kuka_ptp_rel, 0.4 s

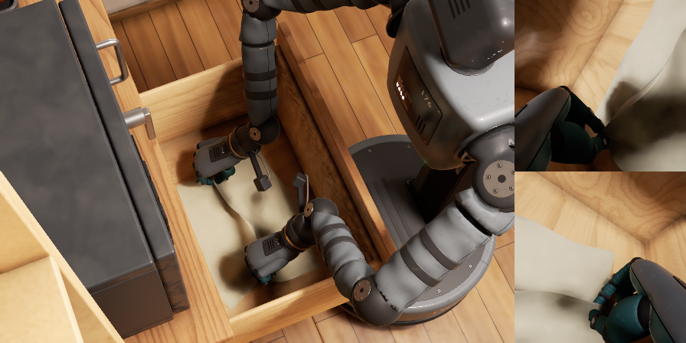R joints 50 35 -115 84 1 -54 120, 400 -177 433, 0 0 -100, 98 -22 0, 0, tips 16 39 121, 17 56 122, 7 44 66, -10 40 59, -21 40 54. L joints 56 17 -121 90 9 -72 98, 379 56 473, 5 25 -97, -98 20 0, 0, tips 14 -43 124, 16 -56 127, 6 -45 63, -10 -43 56, -22 -42 51. Torso joints 536. Camera 580 446 2126, -15 -33 -93, -93 38 1

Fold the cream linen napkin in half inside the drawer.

R: SET_thumb({thumb_x 0.0, thumb_y -0.6, thumb_z 1.6})
R: SET_index({index_x 0.1, index_y 1.0, index_z 1.5})
R: SET_middle({middle_x 0.1, middle_y 1.1, middle_z -2.7})
R: SET_ring({ring_x 0.1, ring_y 0.9, ring_z -1.4})
R: SET_little({little_x -0.7, little_y 2.0, little_z -1.6})
